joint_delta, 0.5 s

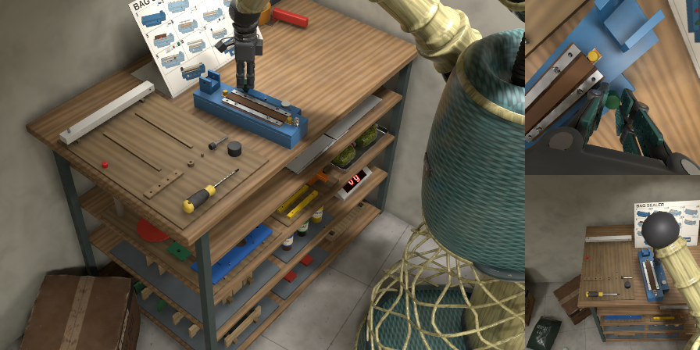R joints 137 -4 -36 113 44 -39 120, 624 -485 81, 1 0 -100, -5 -100 0, 22. Torso joints 581. Base. Camera 601 1130 1276, -1 -71 -70, -100 1 0

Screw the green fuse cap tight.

R500500500499500500500515 B500500500
